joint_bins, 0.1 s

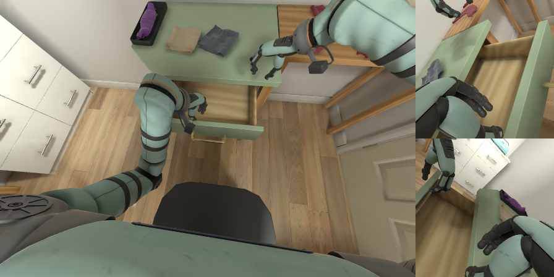R joints 79 62 -51 106 109 -70 12, 549 -97 869, 2 5 -100, 40 92 6, 28, tips 13 19 104, 17 59 105, 4 60 106. L joints 33 2 -13 134 73 -152 65, 435 88 784, -6 3 -100, -87 49 6, 24, tips 13 -21 105, 18 -57 105, 4 -58 105. Torso joints 127. Base. Camera 208 9 1202, 33 8 -94, 13 -99 -4

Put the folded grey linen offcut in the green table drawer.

128 128 128 128 128 128 128 90 128 128 128 128 128 128 128 128 128 139 142 131 121 144 135 126 75 128 128 128 128 128 128 128 128 128 128 128 128 128
